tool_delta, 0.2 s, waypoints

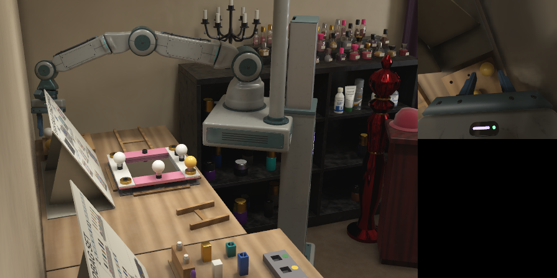R -571 673 1754, 0 98 -22, -100 -1 -3, 50. Base. Camera 760, 0 37 93, 100 0 0

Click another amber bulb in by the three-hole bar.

R501499519500500500500 B500500500
